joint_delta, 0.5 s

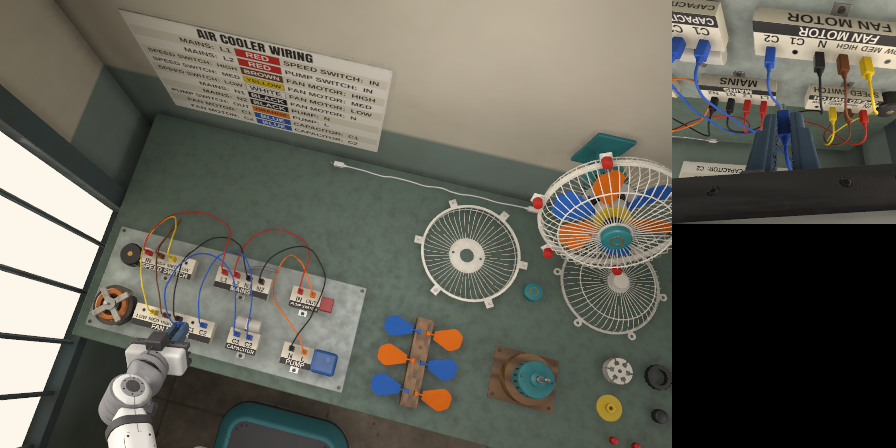R joints -43 -7 127 -41 38 60, 435 221 146, 61 1 -79, -15 98 -10, 11. Torso joints 353. Base. Camera 436 -116 1255, 26 6 -96, 24 -97 0

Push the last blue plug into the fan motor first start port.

R489553530507463648489 B500500500
